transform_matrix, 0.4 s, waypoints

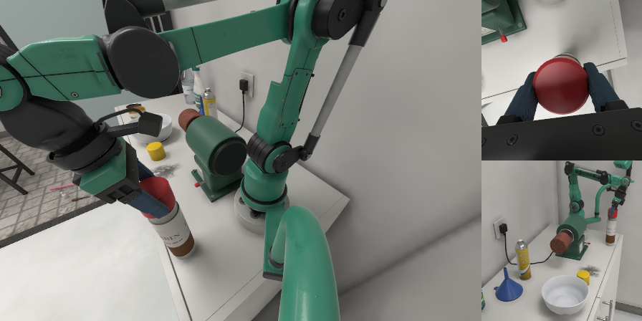R 165 129 196, -24 -19 -95, -62 79 0, 46. Camera 14 257 395, 12 -75 -65, -99 -16 0
matrix: -0.751 -0.617 -0.237 0.165 -0.587 0.787 -0.191 0.129 0.304 -0.004 -0.953 0.196; gripper: 0.046

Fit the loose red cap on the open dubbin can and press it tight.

matrix: -0.750 -0.617 -0.237 0.164 -0.587 0.787 -0.191 0.128 0.305 -0.004 -0.952 0.176; gripper: 0.035
